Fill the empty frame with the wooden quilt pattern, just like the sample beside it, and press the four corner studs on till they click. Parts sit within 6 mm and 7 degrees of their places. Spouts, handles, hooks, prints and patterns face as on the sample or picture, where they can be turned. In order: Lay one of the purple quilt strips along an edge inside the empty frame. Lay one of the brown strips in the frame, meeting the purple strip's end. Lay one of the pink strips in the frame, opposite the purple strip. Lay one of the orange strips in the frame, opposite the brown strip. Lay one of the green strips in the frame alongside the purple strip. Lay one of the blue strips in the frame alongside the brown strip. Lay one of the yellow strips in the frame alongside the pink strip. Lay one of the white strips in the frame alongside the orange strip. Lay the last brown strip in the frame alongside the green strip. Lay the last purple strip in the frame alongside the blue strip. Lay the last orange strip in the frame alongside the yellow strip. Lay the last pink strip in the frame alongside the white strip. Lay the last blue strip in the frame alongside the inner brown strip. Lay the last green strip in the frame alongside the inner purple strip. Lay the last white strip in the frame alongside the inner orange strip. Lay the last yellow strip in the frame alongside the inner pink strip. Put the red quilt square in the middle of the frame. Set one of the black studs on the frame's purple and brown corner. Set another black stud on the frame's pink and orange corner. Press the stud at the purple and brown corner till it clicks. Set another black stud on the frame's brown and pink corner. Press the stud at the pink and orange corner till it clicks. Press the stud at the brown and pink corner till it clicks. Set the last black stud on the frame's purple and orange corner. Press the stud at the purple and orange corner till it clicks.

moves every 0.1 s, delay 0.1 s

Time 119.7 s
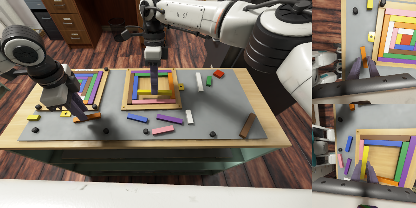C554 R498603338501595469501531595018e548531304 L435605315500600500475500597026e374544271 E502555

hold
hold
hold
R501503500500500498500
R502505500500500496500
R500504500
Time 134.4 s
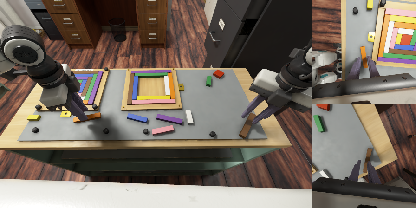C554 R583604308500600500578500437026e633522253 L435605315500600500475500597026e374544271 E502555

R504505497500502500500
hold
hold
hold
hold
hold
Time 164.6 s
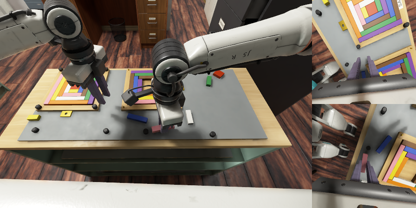C554 R506603303500600500475500597018e580519302 L453598327500600500526500596026e389539289 E502555

R500489518499484496500
R499493523500482496500
R500496526500482496500
R500499526499482496500
R500500526499482497500
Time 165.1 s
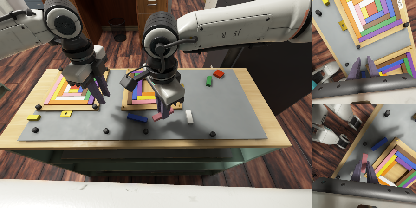C554 R506598314507600500447504585018e574519303 L453598327500600500526500596026e389539289 E502555

R500500527499481497500
R500500527499482496500
R500500526498482496500
R500500526498482496500
R500500527498482496500
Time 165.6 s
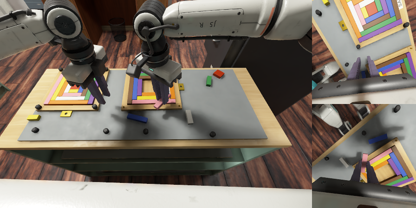C554 R506598329514599499422512562018e566521304 L453598327500600500526500596026e389539289 E502555

R500500527498482496500
R500500526498482497500
R500501526497481496500
R500501527497481496500
R499502526497482496500
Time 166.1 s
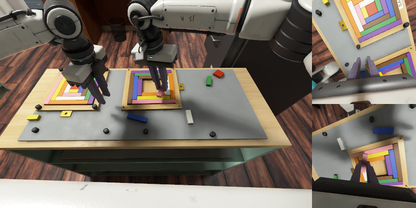C554 R506599343521598500407520531018e554524305 L453598327500600500526500596026e389539289 E502555

R500505524497482497500
R500508521496483497500
R500510515497485497500
R499511509498488497500
R500507505
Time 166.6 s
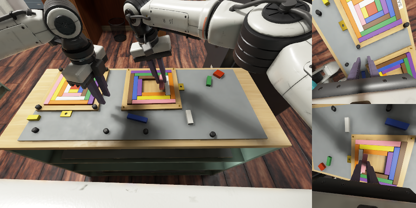C554 R506602354527596500404527500018e542529303 L453598327500600500526500596026e389539289 E502555

hold
R500500501500500500500
R500500500
hold
hold
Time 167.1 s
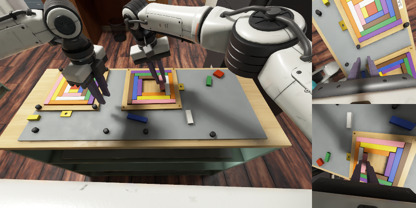C554 R506604355528596501404528497018e542530303 L453598327500600500526500596026e389539289 E502555

R500503501504500500500
R499505500506500500500
R500504498505500500500
R500503497501500500500
R501505499496500500500
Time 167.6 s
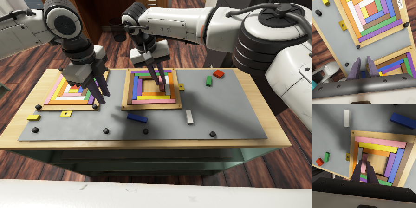C554 R506605354528596507404529499018e546529304 L453598327500600500526500596026e389539289 E502555

R501507500493500500500
R500508501
R500506502
R500504501
hold
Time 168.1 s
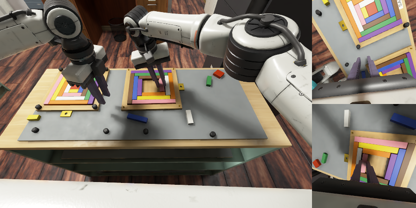C554 R507609354528596501404528497018e541533303 L453598327500600500526500596026e389539289 E502555

hold
R500501500500500500510
R500501500500500500508
hold
hold
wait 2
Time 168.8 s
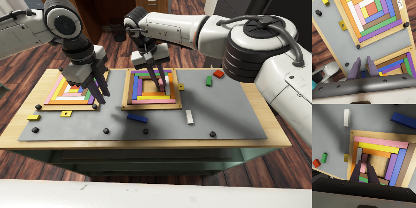C554 R506609354529596501404529497026e541533303 L453598327500600500526500596026e389539289 E502555

R503499501
R506499501
R506499500
hold
R501500500
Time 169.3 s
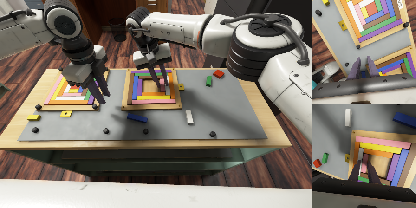C554 R508609354529596501404529497026e544532304 L453598327500600500526500596026e389539289 E502555

hold
hold
hold
R498499500 L503500499
R497498500 L506501497
R498497500 L511503495
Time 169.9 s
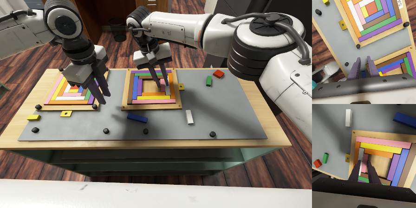C554 R508608355529596501404529497026e543532303 L454598327500600500526500597026e390540290 E502555

R500494500 L515504493
R506489501500501502500 L519505492
R513485502500503503500 L521505491
R524486504501505504500 L523505490
R533490505501506506500 L523505490
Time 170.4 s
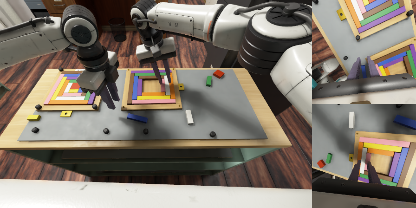C554 R513603355525597501403525501026e552528305 L465600322500600500526500596026e396541294 E502555

R542494507501506507500 L522504490
R546497508501506506500 L522503490500501499500
R548499507501507506500e548495494 L522502490
R548500508501507506500 L522502490
R549501508500507506500 L520502491
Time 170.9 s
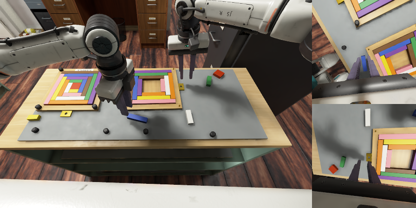C554 R538601360513599501402513514026e579525303 L477602317500600500527500596026e404543299 E502555

R547502507500506506500 L517504493
R543504507500506506500 L512507495
R537506506500507506500 L508508497
R527509505500506505500 L503505499
R517510503500504503500 L501502499
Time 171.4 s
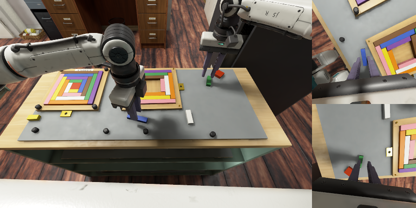C554 R559603363501600500403501526026e594528298 L482605314500600500527500596026e409545301 E502555

R508506501500502502500
hold
R500500500
hold
L500501500
L500507500
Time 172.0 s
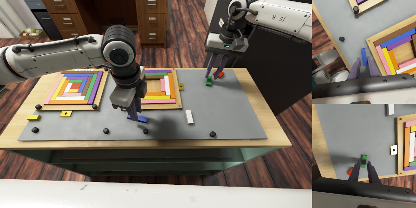C554 R562605363500600500404500527026e596529297 L483605314500600500527500596026e409545301 E502555

L500513501
L500513501e501501500
L500509500
L500504500
hold
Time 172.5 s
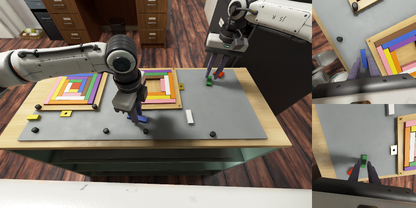C554 R562605363500600500404500527026e596529297 L483610314500600500527500596026e408546301 E502555

hold
L500500500500499500474
hold
hold
hold
hold
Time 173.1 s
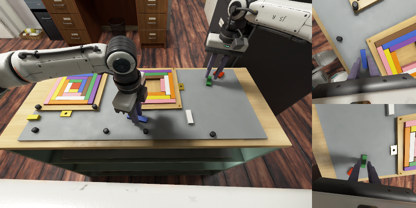C554 R562605363500600500404500527026e596529297 L483610314500600500526500597018e409547301 E502555

hold
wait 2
L500490500
L500480501
L502477507501499500500
L504480514503497501500
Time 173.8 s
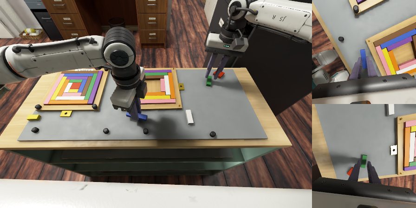C554 R562605363500600500404500527026e596529297 L483604316500600501526499597018e409543302 E502555

L507485525505495500500
L509490535507493500500
L512494544508492500500
L513497550508492499500
L514499552508493499500
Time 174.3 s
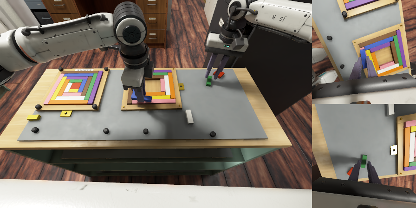C554 R562605363500600500404500527026e596529297 L488599335499599512513488598018e417540305 E502555

L514502551509493499500
L512505547509492498500
L510507541509492498500
L508510530508494498500e511501502
L506511519506496498500
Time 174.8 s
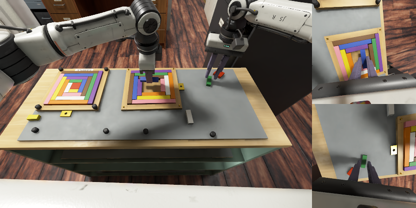C554 R562605363500600500404500527026e596529297 L494602358499597526499474597018e428540307 E502555

L503507509503497499500
L500503503501499500500
hold
hold
R501508500500502500500 L500504500500500503500
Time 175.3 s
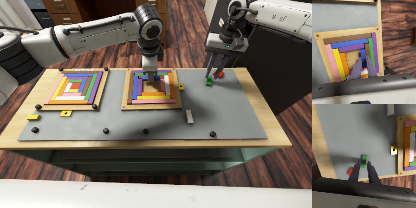C554 R562605363500600500404500527026e596529297 L495603361499596528497472596018e428541308 E502555

R501515501500504500500 L500506500500500506500
R501515500 L502504501500500505500
R500509500 L503502501
L501504501500500497500
L500508501500500494500
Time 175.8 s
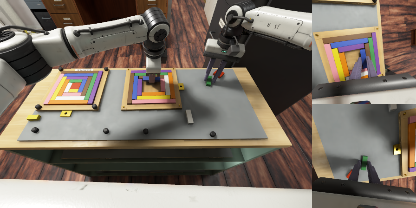C554 R562610364500600500405500531026e595532297 L495606361495596528498472596018e432541308 E502555

R499500500 L498508501500500495500
L498507500
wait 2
R500500500500500500474 L499501500500500500510
L500501500500500500508
hold
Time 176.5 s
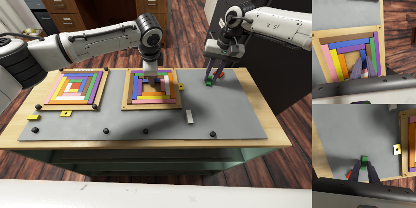C554 R562610364500600500405500531026e595532297 L495608361499596529497471596018e429544307 E502555

hold
L500500500
hold
hold
L499499504
